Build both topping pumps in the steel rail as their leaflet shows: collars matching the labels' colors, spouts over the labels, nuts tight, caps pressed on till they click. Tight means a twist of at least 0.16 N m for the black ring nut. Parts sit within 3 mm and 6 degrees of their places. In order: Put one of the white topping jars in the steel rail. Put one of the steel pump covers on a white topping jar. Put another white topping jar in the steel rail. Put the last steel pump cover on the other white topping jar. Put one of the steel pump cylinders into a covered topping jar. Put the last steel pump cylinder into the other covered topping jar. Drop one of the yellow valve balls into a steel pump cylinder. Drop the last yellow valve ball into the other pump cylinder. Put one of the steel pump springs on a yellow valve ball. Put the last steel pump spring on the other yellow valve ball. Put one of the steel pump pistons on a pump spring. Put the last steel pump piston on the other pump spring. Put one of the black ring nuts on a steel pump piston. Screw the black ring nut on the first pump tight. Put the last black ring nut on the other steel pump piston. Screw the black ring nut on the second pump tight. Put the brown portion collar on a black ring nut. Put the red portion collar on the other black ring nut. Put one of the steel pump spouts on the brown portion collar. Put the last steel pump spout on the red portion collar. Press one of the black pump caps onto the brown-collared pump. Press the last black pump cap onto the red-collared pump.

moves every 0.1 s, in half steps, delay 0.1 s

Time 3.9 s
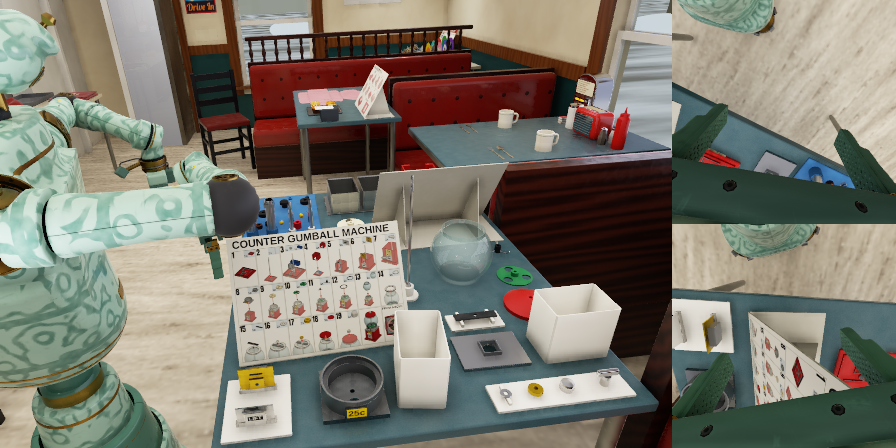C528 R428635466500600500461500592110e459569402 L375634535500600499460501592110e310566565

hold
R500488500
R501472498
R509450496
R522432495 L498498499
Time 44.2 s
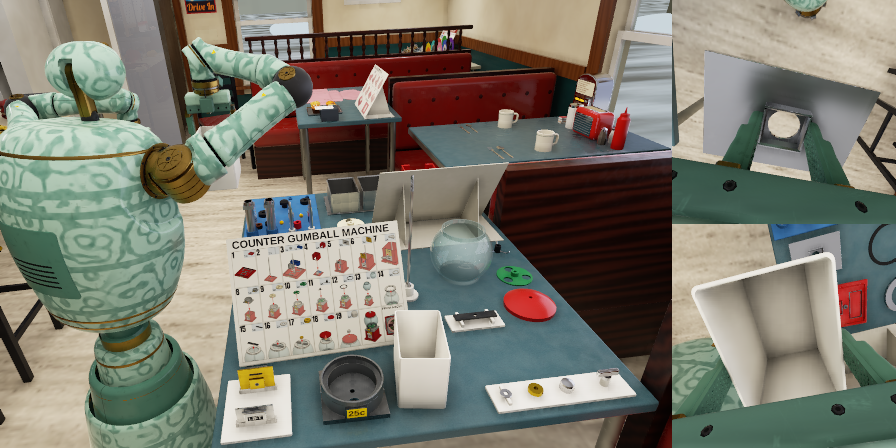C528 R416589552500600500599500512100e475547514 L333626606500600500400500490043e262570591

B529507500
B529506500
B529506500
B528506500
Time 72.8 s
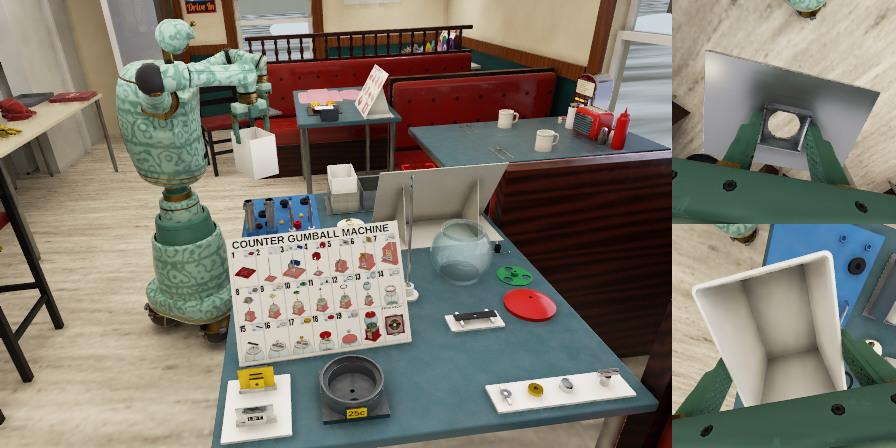C528 R424613633500600500582500558100e363553593 L409626793500600500444500583043e362570848

B503516491
B502510494
B501504497
B501502499
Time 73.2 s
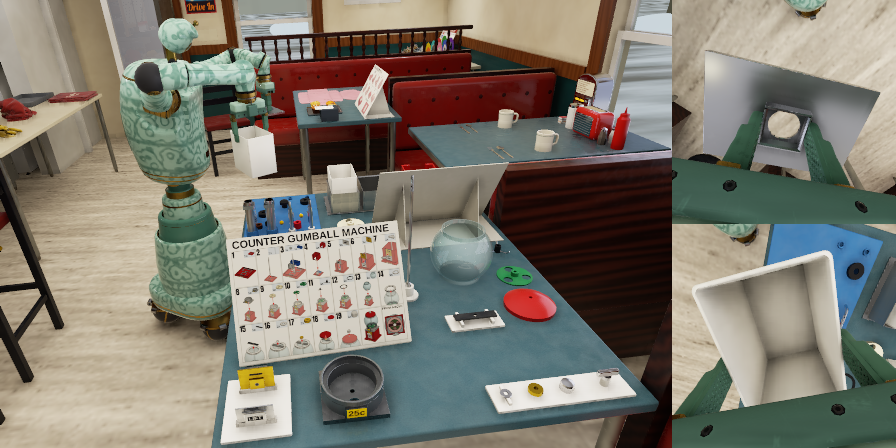C528 R423613636500600500583500556100e360553599 L411626797500600500446500584043e366570854

B503502500
B505504500
B508505499
B510507499
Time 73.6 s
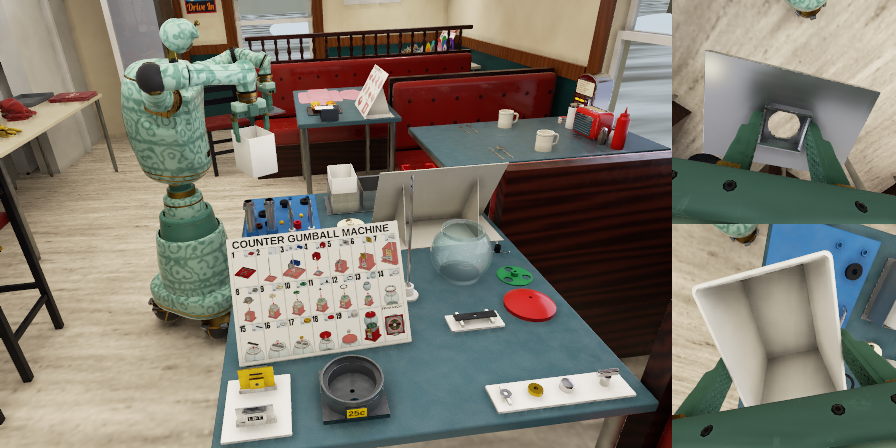C528 R423614637500600500583500556100e361553600 L413626797500600500447500585043e368570855

B513508499
B515510498
B517512498
B519514498
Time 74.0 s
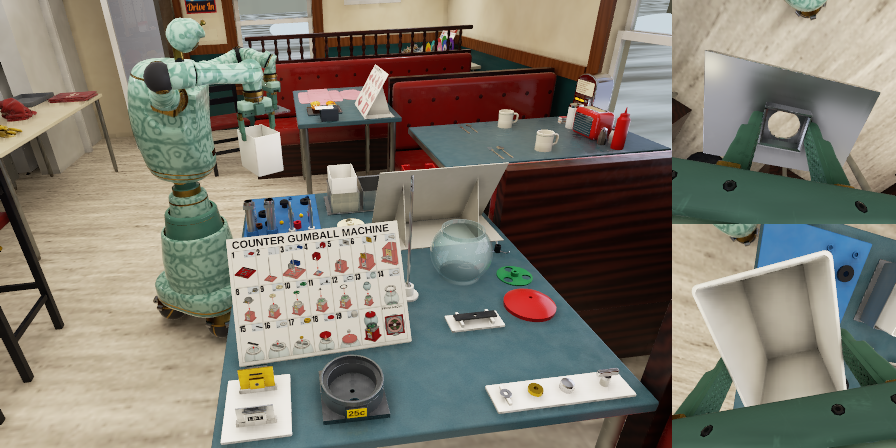C528 R428614640500600500583500555100e365553603 L418626801500600500447500585043e373570858

B521515497
B522515497
B524517497
B526518497
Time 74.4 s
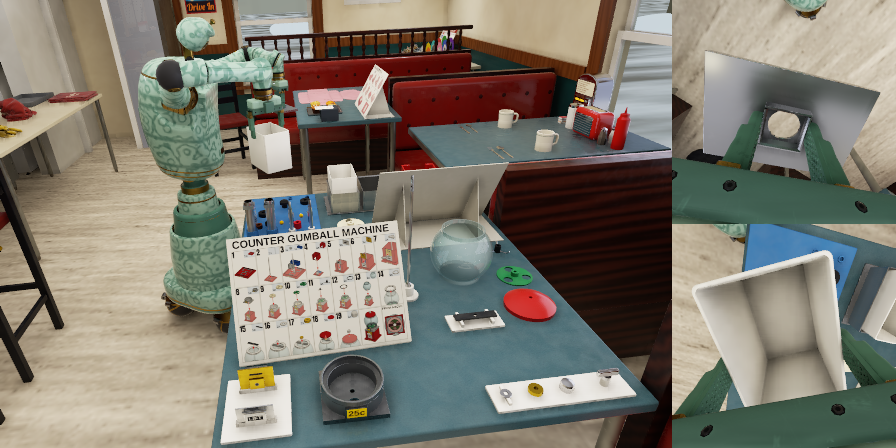C528 R436614646500600500584500555100e372553609 L428626807500600500448500585043e382571864

B527519497
B528520497
B529520496
B530520496
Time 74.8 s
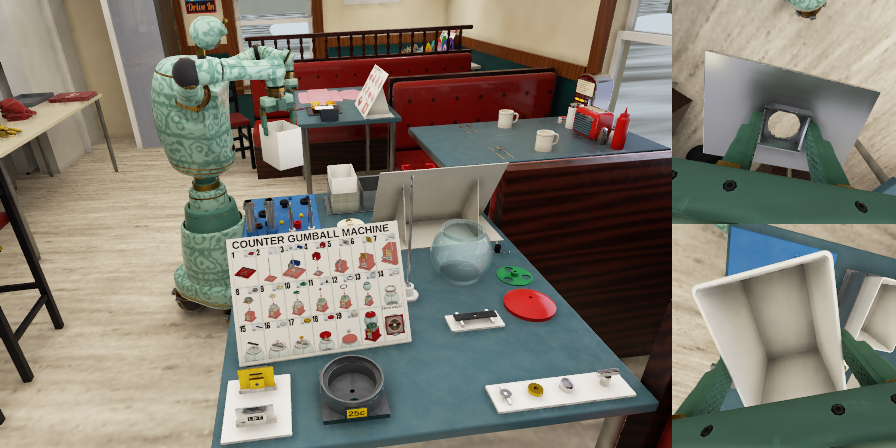C528 R445614653500600500584500554100e382553617 L438626814500600500448500586043e394571872

B531521496
B530522496
B530522496
B530521496
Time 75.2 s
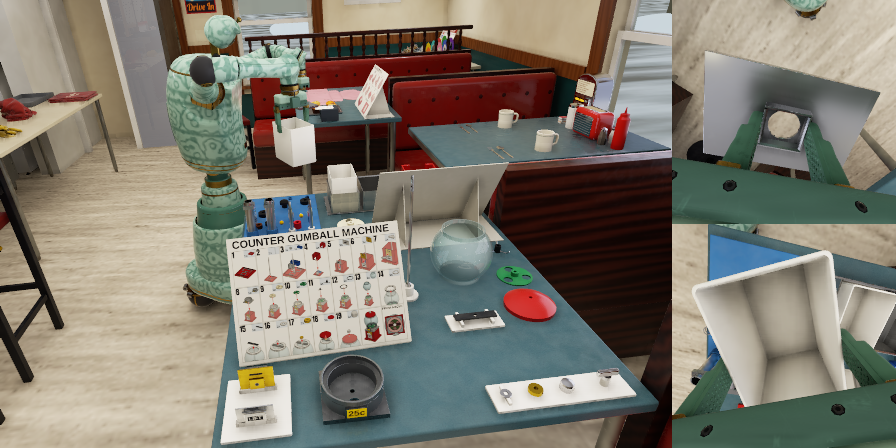C528 R458614662500600500585500553100e393553626 L453626823500600500449500586043e408571881

B531521496
B530521497
B529521497
B528520497
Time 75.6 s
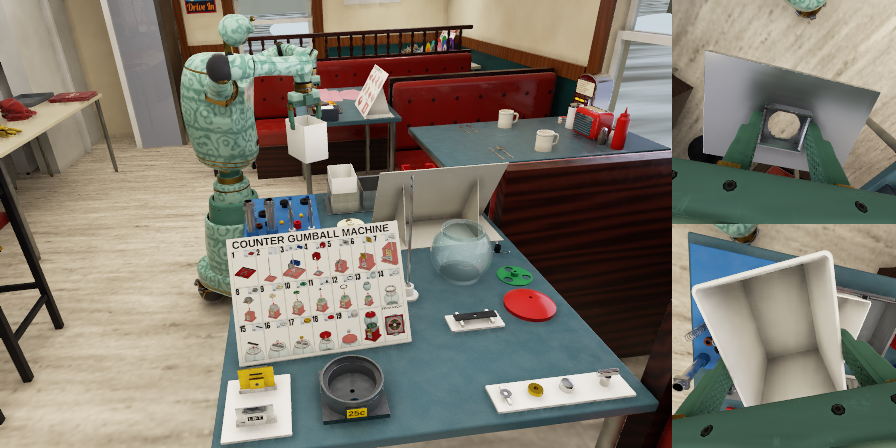C528 R470614670500600500585500552100e404553635 L466626831499600500450500587043e422570889

B528519496
B526518497
B524517497
B523516497
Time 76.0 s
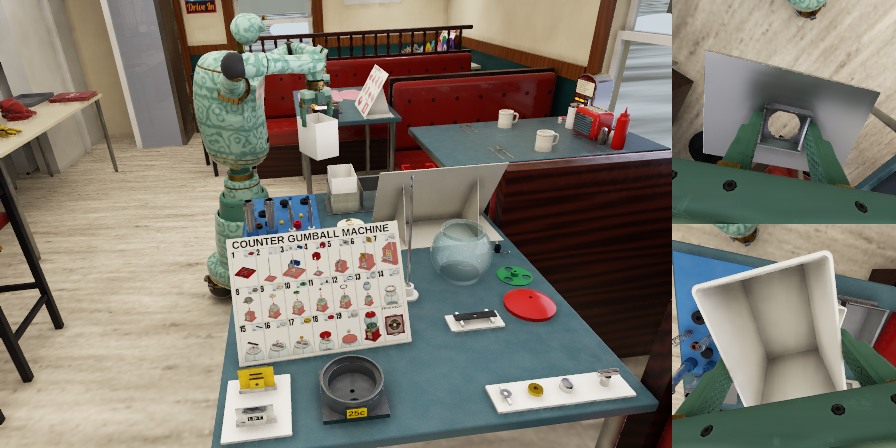C528 R480614677500600500586500551100e414553643 L477626838500600500451500587043e434571897

B521515497
B520514498
B517512498
B515510498
